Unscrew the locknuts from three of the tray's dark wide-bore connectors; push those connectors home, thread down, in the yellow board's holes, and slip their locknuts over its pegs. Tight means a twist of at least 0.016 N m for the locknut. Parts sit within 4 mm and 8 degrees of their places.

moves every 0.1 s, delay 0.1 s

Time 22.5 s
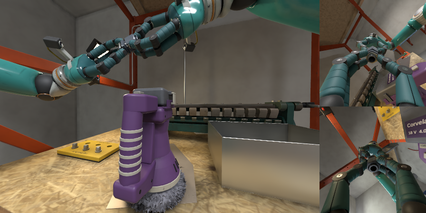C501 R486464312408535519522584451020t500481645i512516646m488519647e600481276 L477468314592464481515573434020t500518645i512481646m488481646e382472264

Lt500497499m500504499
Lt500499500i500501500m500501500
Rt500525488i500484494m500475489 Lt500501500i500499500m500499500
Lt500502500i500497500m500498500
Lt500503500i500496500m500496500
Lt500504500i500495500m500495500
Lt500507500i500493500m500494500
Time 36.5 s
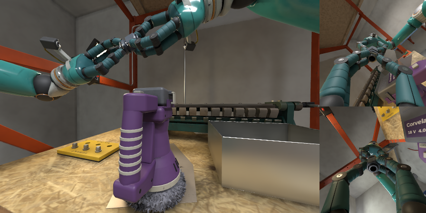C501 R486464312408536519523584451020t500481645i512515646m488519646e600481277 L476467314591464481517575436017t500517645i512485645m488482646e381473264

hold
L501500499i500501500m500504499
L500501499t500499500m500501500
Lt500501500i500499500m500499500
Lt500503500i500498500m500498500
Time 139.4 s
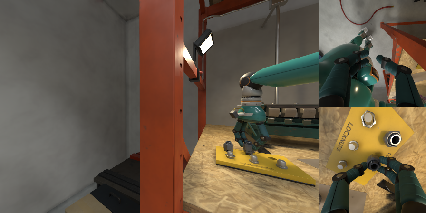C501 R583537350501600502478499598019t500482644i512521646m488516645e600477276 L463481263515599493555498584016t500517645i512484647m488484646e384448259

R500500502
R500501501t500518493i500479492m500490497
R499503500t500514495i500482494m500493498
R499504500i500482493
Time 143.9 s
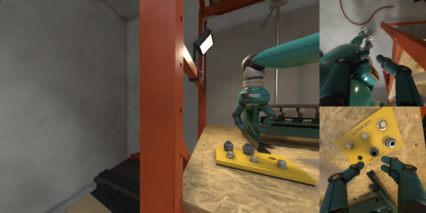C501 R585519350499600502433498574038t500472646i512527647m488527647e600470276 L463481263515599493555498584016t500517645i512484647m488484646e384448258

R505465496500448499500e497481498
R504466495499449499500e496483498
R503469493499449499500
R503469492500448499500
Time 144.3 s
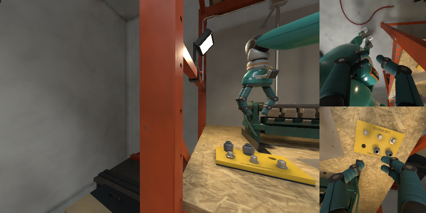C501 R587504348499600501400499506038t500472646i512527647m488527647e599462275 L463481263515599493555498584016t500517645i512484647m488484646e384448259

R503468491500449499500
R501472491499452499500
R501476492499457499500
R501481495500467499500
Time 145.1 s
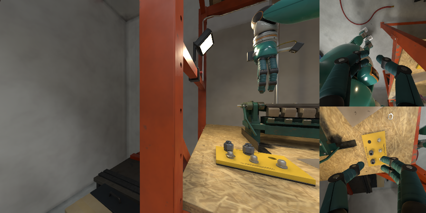C501 R589485343500600500445500416038t500472646i512527647m488527647e598454273 L463481263515599493555498584016t500517645i512484647m488484646e384448259

hold
R500500500
hold
B500497499
B499494498
B499491498
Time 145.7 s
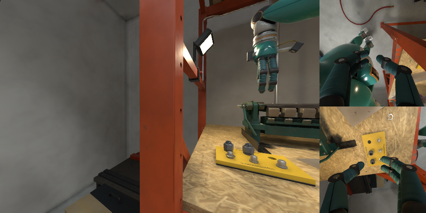C501 R588485343500600500445500416038t500472646i512527647m488527647e598453273 L463481263515599493555498584016t500517645i512484647m488484646e385448259

B498489497
B498486496
B498483495
B497480495
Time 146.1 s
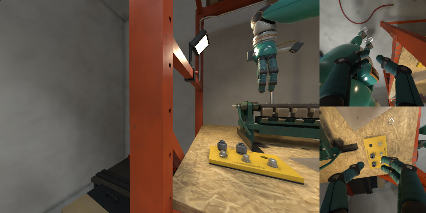C501 R588485343500600500445500416038t500472646i512527647m488527647e598453273 L463481263515599493555498584016t500517645i512484647m488484646e384448259

B497478494
B496476493
B496474493
B496472492
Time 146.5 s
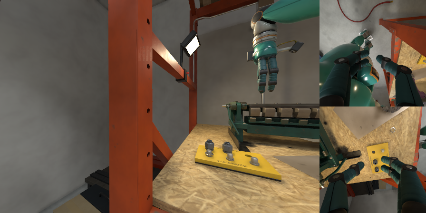C501 R589485343500600500445500416038t500472646i512527647m488527647e598453273 L463481263515599493555498584016t500517645i512484647m488484646e384448259

B496470492
B495468491
B495466490
B495465490
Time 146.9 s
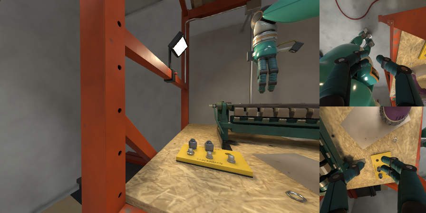C501 R588485343500600500445500416038t500472646i512527647m488527647e600453272 L463481263515599493555498584016t500517645i512484647m488484646e386448259

B495464490
B494463490
B494462490
B494462490
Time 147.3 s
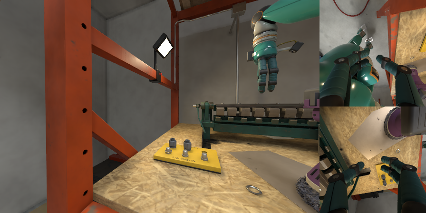C501 R588485343500600500445500416038t500472646i512527647m488527647e598453273 L463481263515599493555498584016t500517645i512484647m488484646e384448258

B494461489
B494461489
B495462489
B495461489
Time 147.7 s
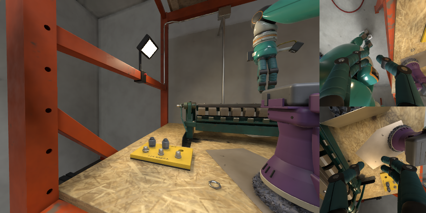C501 R588485343500600500445500416038t500472646i512527647m488527647e598453273 L463481263515599493555498584016t500517645i512484647m488484646e384448259

B494462490
B494463490
B495464490
B495465490
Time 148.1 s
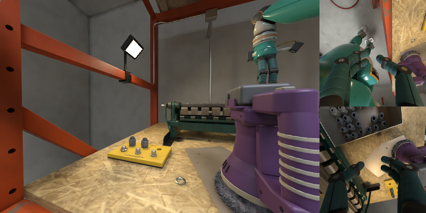C501 R588485343500600500445500416038t500472646i512527647m488527647e597453273 L463481263515599493555498584016t500517645i512484647m488484646e384448259

B495467491
B495468491
B496470491
B496472492
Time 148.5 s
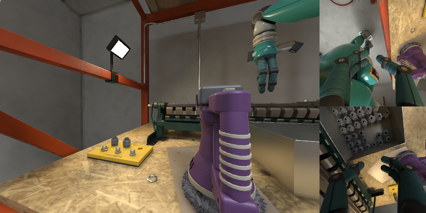C501 R588485343500600500445500416038t500472646i512527647m488527647e597453273 L463481263515599493555498584016t500517645i512484647m488484646e384448259

B496474493
B496476494
B497478494
B498481494
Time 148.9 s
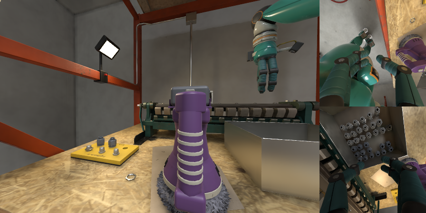C501 R588485343500600500445500416038t500472646i512527647m488527647e599453273 L463481263515599493555498584016t500517645i512484647m488484646e386448259

B498483495
B498486496
B498489497
B499492498
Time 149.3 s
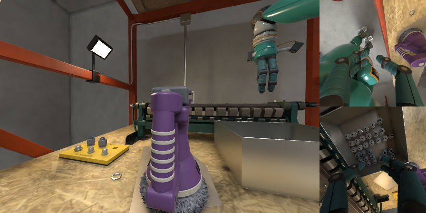C501 R588485343500600500445500416038t500472646i512527647m488527647e597453273 L463481263515599493555498584016t500517645i512484647m488484646e384448259

B499494499
hold
hold
hold
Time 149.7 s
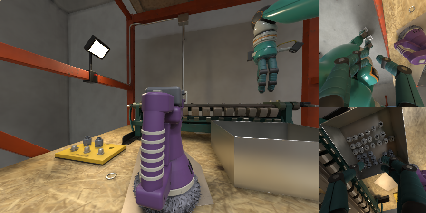C501 R588485343500600500445500416038t500472646i512527647m488527647e597453273 L463481263515599493555498584016t500517645i512484647m488484646e384448259

hold
hold
hold
Lt500502501i500499501m500499501
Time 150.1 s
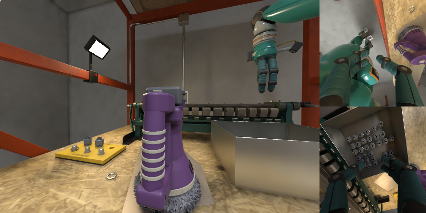C501 R588485343500600500445500416038t500472646i512527647m488527647e598453273 L463481263515599493555498584016t500517645i512484647m488484646e384448259

Lt500511504i500488504m500489504
Lt500530506i500475505m500470506
Lt500545503i500455502m500459503
Lt500546498i500453497m500461499
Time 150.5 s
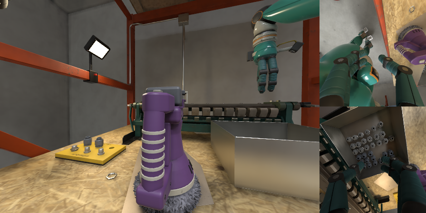C501 R588485343500600500445500416038t500472646i512527647m488527647e598453273 L463481263515599493555498584026t500522648i512479649m488479649e384448259

Lt500532495i500469497
Lt500517495i500481495m500479495
Lt500507497
hold
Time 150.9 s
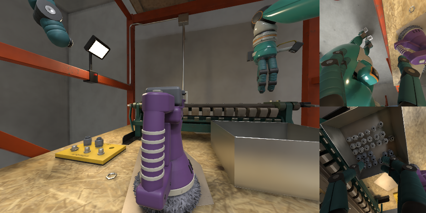C501 R588485343500600500445500416038t500472646i512527647m488527647e598453273 L463481263515599493555498584122t500572647i512431649m488435649e384448259

L500501502t500496499i500504499m500503499
L500505507500498501500t500489499i500511499m500510499
L501510516500496502500t500489500i500511500m500511500
L502517527500494502500t500489499i500511499m500510499
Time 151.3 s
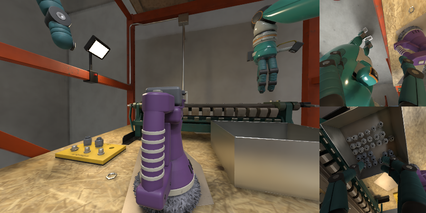C501 R588485343500600500445500416038t500472646i512527647m488527647e598453273 L463482264515599493554498584120t500570646i512432647m488432647e384448259

L502524537500492503500t500492500i500512500m500511500
L502528545501490504500t500494500i500512500m500511500
L503532550501488504500t500495500i500513500m500511500
L503535552501488504500t500494500i500512497m500511499
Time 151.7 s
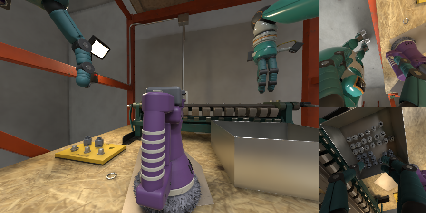C501 R588485343500600500445500416038t500472646i512527647m488527647e598453273 L464491280511599494544500590095t500558646i512446647m488446647e388454265

L503536551502488504500t500493500i500512493m500511495
L504537549502489504500t500492500i500513486m500512490e518514517
L505537548502489504500t500491499i500512487m500513485
L505538547503489504500t500491495i500511490m500511488
